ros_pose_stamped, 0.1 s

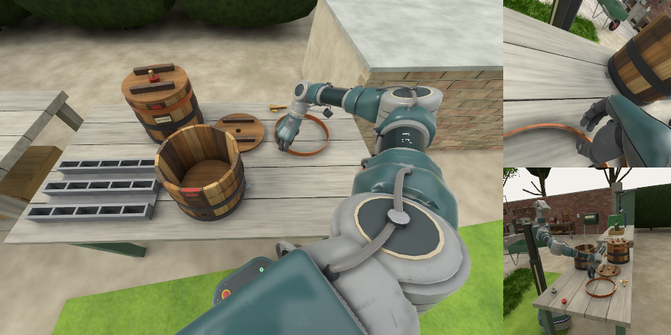R 446 -424 28, 3 -10 -99, -34 93 -10, 20, tips 15 30 125, 23 65 125, 6 64 125, -10 40 66, -21 39 60. Base. Head -31 58. Camera 112 -42 629, 45 -27 -85, -52 -85 0
pose: {position: {x: 0.4460, y: -0.4243, z: 0.0277}, orientation: {x: -0.175, y: 0.983, z: -0.051, w: 0.006}}
gripper: {position: 0.0198}
thumb: {thumb_x: 0.0151, thumb_y: 0.0299, thumb_z: 0.1245}
index: {index_x: 0.0233, index_y: 0.0652, index_z: 0.1252}
middle: {middle_x: 0.0063, middle_y: 0.0640, middle_z: 0.1253}
ring: {ring_x: -0.0098, ring_y: 0.0402, ring_z: 0.0663}
little: {little_x: -0.0210, little_y: 0.0388, little_z: 0.0598}
base: {forward: 0.0000, left: 0.0000, turn_left: 0.000}
head: {pan: -0.548, tilt: 1.008}

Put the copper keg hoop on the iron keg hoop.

pose: {position: {x: 0.4471, y: -0.4254, z: 0.0127}, orientation: {x: -0.174, y: 0.983, z: -0.054, w: 0.003}}
gripper: {position: 0.0122}
thumb: {thumb_x: 0.0151, thumb_y: 0.0339, thumb_z: 0.1245}
index: {index_x: 0.0233, index_y: 0.0621, index_z: 0.1252}
middle: {middle_x: 0.0063, middle_y: 0.0590, middle_z: 0.1253}
ring: {ring_x: -0.0099, ring_y: 0.0402, ring_z: 0.0656}
little: {little_x: -0.0207, little_y: 0.0387, little_z: 0.0598}
base: {forward: 0.0000, left: -0.0001, turn_left: 0.000}
